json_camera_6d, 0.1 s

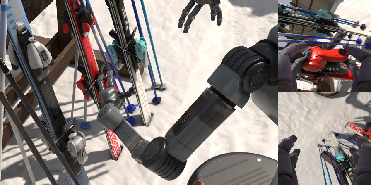R 264 -301 1762, -7 76 64, -88 25 -40, 151, tips 22 -87 176, 22 87 176, -22 87 176, -22 -87 176. L -121 -31 1820, -1 -49 87, 39 80 45, 101, tips 22 60 176, 22 -60 176, -22 -55 176, -22 61 176. Camera 1630, 8 -76 -64
{"right": {"position": [0.264, -0.301, 1.762], "rotation": [0.468, 0.595, -0.654, -0.881, 0.251, -0.402], "gripper": 0.151, "thumb": [0.022, -0.087, 0.176], "index": [0.022, 0.087, 0.176], "middle": [-0.022, 0.087, 0.176], "ring": [-0.022, -0.087, 0.176]}, "left": {"position": [-0.121, -0.031, 1.820], "rotation": [0.921, -0.345, -0.180, 0.389, 0.801, 0.454], "gripper": 0.101, "thumb": [0.022, 0.060, 0.176], "index": [0.022, -0.060, 0.176], "middle": [-0.022, -0.055, 0.176], "ring": [-0.022, 0.061, 0.176]}}

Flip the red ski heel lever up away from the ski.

{"right": {"position": [0.264, -0.301, 1.762], "rotation": [0.468, 0.595, -0.654, -0.881, 0.251, -0.402], "gripper": 0.151, "thumb": [0.022, -0.087, 0.176], "index": [0.022, 0.087, 0.176], "middle": [-0.022, 0.087, 0.176], "ring": [-0.022, -0.087, 0.176]}, "left": {"position": [-0.120, -0.026, 1.812], "rotation": [0.921, -0.346, -0.181, 0.390, 0.801, 0.455], "gripper": 0.101, "thumb": [0.022, 0.060, 0.176], "index": [0.022, -0.060, 0.176], "middle": [-0.022, -0.060, 0.176], "ring": [-0.022, 0.060, 0.176]}}
